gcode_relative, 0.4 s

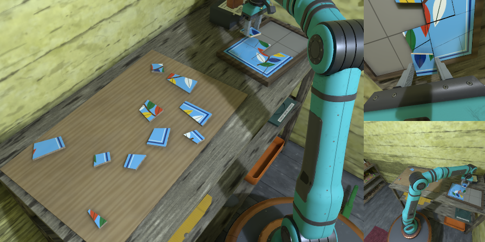R 686 -451 75, 0 1 -100, 4 100 1, 52. Camera 51 563 856, 47 -46 -76, -70 -72 0

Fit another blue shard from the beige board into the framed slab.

G91 G1 X-7.2 Y-36.1 Z-17.4 A0.3 B0.1 C3.5 S47.5
